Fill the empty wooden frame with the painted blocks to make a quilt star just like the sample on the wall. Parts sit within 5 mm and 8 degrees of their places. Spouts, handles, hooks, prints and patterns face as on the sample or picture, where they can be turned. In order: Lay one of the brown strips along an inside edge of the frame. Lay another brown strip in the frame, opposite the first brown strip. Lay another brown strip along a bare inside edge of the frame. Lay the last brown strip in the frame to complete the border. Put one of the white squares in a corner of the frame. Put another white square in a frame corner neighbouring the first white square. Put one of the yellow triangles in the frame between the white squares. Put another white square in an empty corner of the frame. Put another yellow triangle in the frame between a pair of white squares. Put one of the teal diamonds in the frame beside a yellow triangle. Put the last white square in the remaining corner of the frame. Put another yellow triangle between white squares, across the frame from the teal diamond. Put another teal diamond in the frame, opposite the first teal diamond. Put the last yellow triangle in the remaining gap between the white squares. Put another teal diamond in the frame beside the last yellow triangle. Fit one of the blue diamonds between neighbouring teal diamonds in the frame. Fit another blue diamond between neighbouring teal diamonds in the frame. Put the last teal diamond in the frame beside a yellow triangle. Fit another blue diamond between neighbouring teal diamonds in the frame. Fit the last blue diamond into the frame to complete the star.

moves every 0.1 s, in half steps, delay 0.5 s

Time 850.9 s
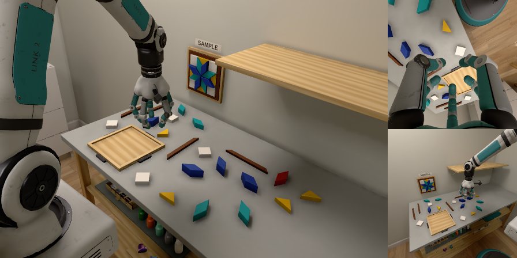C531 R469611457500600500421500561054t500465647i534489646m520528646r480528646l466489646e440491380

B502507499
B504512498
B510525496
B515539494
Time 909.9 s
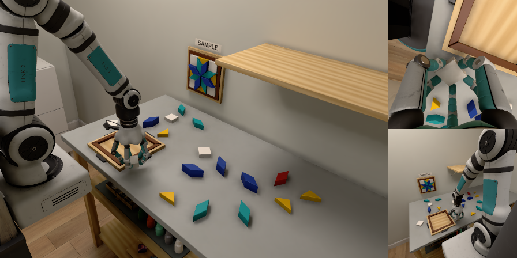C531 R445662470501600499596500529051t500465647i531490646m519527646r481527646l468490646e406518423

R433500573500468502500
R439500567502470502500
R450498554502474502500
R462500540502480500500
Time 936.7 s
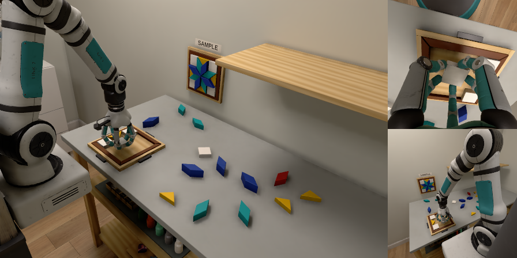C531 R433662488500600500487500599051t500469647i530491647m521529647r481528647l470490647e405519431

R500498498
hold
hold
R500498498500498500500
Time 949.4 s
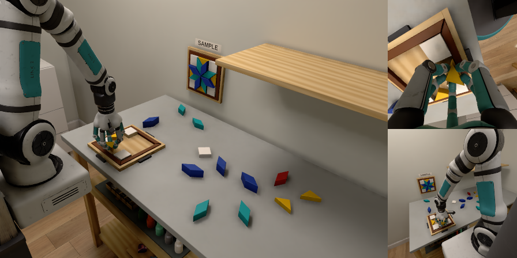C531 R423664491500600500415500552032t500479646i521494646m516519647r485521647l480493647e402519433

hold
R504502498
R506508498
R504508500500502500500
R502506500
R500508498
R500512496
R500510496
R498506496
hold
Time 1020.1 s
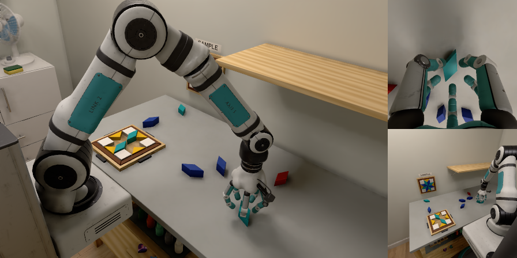C531 R545663415500600500413500550054t500465647i533489646m521528646r480528647l467489647e474530399

R498498498
Rt500504500i497501500m498498500r502497500l504501500
Rt500506500i496501500m497496500r503496500l505502500
Rt500506500i496501500r503496500l505502500
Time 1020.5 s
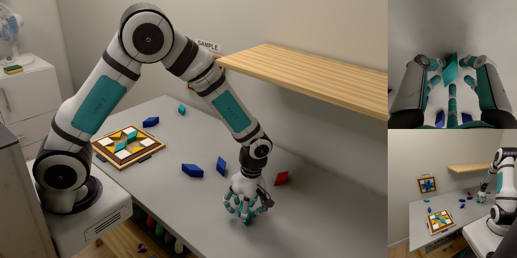C531 R545669415500600500413500549054t500465647i533489646m521528646r480528647l467489647e477532400

Rt500506500i495501500m497496500r503496500l506502500
Rt500506500i495502500m497496500r503496500l506502500
Rt500501500i500500499m497496500r500499500l501500500
Rt500500499i501499499m497496500l500500499
Rm497496500
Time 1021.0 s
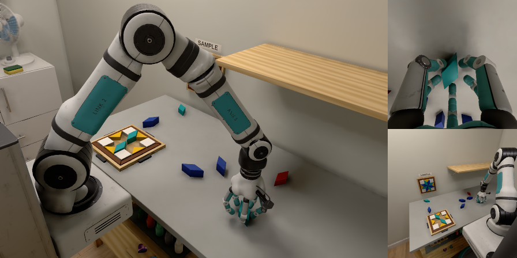C531 R545669415500600500413500549047t500469647i531490647m519526647r481526647l470490647e477532399

Ri500499500m497496500
Ri500499501m497496500
Rm497496500
Rm497496500
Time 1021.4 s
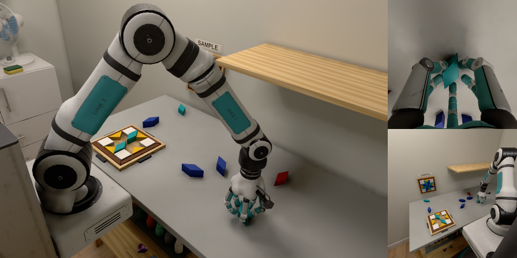C531 R545669415500600500413500549041t500472648i529491647m516522647r483525647l472491648e477532399

Rt500502499i497501499m499498499r501497499l503501499
Rt500504499i494502498m497496498r504494498l506502498
R500490498t500504498i495502498m497497497
R498474500r503496498
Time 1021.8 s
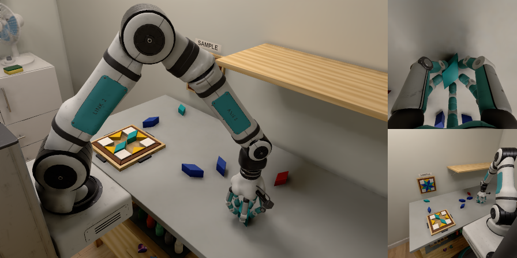C531 R545669415500600500413500549038t500471647i530490647m512517647r483525647l471490647e477532399

R486456509500496500500i497499499r501497499l505503498
R469444523500490500500t500504499m498497498r500497499
R448450542500484500500
R428470559500478500500
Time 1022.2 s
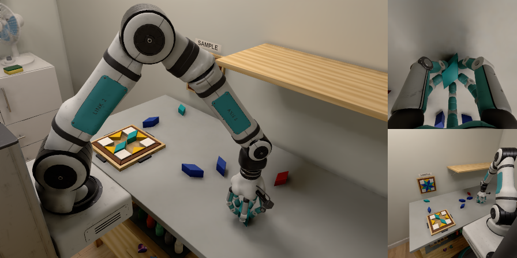C531 R545669415500600500413500549035t500472647i528492646m512516647r484523647l472490647e477532399

R417490568500474500500
R415498568502474500500
R415498568502474500500i498498500
R415498570500472502500
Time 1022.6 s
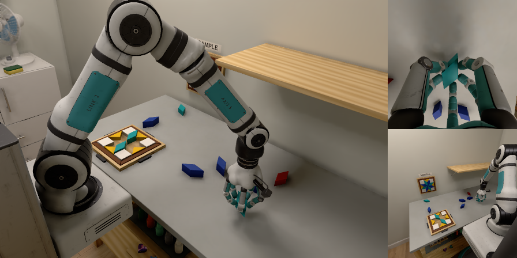C531 R539659420500600500410500544035t500472647i528492646m512516646r485523646l472490647e468526400

R417498570500472502500
R417500568502474500500
R415498568502474500500
R415498570502474502500r499496499
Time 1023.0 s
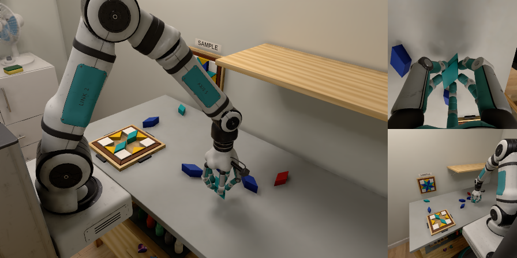C531 R522658435501600500403501526035t500472647i528492646m512516646r485523646l472490647e457522403

R417498570502474502500
R417500570500472502500
R417500570500472502500
R417498570502474502500
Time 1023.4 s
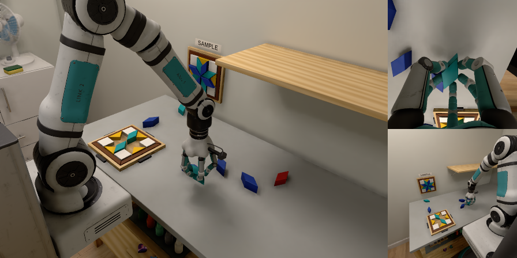C531 R503658450501600500400501506035t500472647i528491646m512516646r485523646l472490647e449520406

R417498568502474502500
R417498568502474500500
R417498570502474500500
R417498570500472502500
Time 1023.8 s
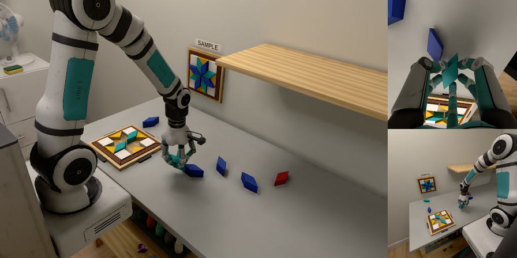C531 R485658465501600499401500485035t500472647i528491646m512516646r484523646l472490647e444520410

R419498567500474502500
R423500565502476502500
R430500557502478502500
R442500546500482502500
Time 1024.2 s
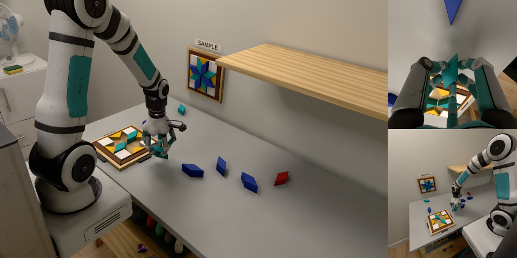C531 R467658480501600500406501466035t500472647i528491646m512516646r484523646l472490647e439521415

R461502532500488502500
R481506517502492502500
R492508504t500504498i498498499m498498499
hold
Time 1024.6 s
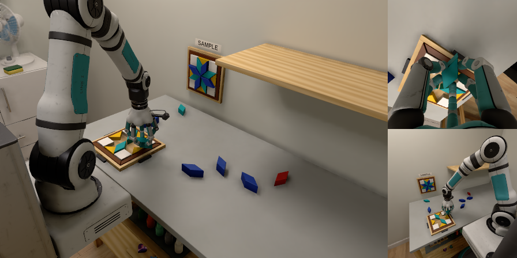C531 R451658494501600500414501449035t500472647i528491646m512516646r484523646l472490647e435523423

hold
hold
hold
hold
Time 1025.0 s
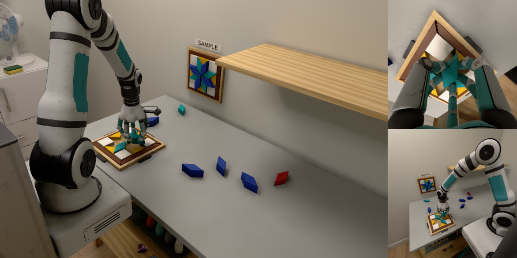C531 R445660499500600500417500444035t500472647i528491646m512516646r484523646l472490647e434525427

R504498498
hold
hold
hold
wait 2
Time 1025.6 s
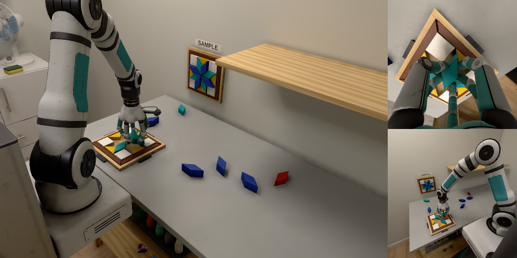C531 R445660499500600500417500444035t500472646i528491646m512516646r484523646l472490647e434525427

hold
R500502498500496500500
R502506500500494500500
R502506500502494500500
R502506498
R500510498
R500516498
R500518498
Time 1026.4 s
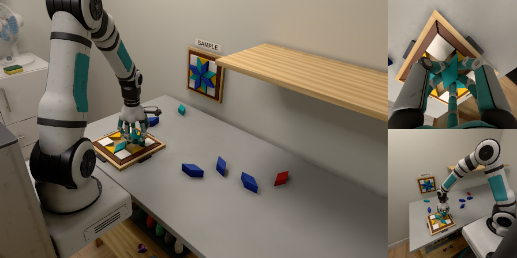C531 R445660499500600500418500443035t500472646i528491646m512516646r484523646l472490647e434525427

R502518496
R502512496
R502506496
R502500498
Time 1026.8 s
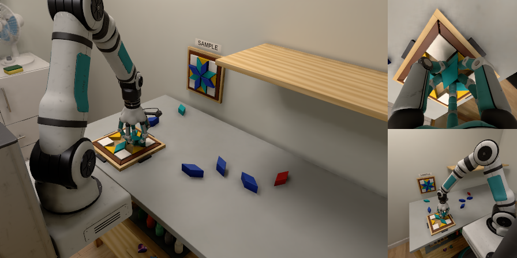C531 R445663499500600501419500441035t500472646i528491646m512516646r484523646l472490647e434526430

hold
hold
hold
Rt500502500i499499500m499499500r499498500l503502499
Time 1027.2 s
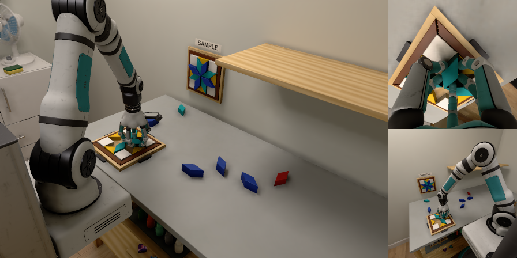C531 R446666499500600501419500441035t500472646i528491646m512516646r484523646l472490647e435528431

Rt500499500i499500500m500499500r500499500l501500500
Ri501500500m500501500r500501500l499500500
Rm501501500r499501500l499500500
Rt500499500i502499500l499500500
Rm501502500r498501500l499500500
Rt500497500i503498500m502503500r498502500l497499500
Ri502499500m502503500
Rm504506500l499500499
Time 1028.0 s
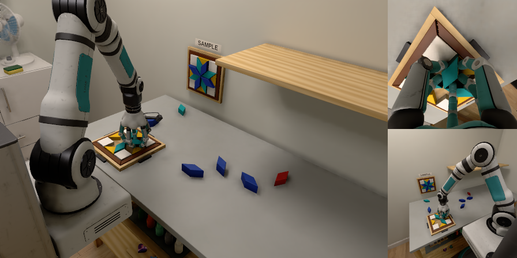C531 R446666499500600501419500441037t500470647i529492646m512517647r484524647l471490647e435528432

Rm505507500r499500500
R500492496i499500501r499500500
R502478496i499500500l500501500
R517468487500506500500t500498500i501499500m503504500r498502500l498500500
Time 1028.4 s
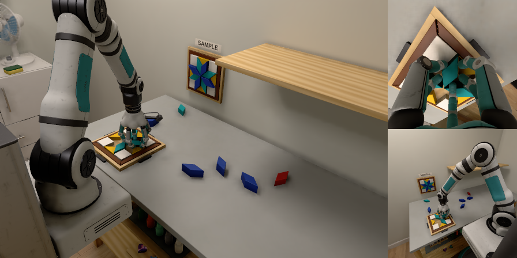C531 R446666499500600501419500441041t500469647i531490646m514519647r483526647l469489647e435528432

R545470472500518500500i502499500m502503500
R570478457500526500500t500498500
R584488450498530500500
R588496448498532500500
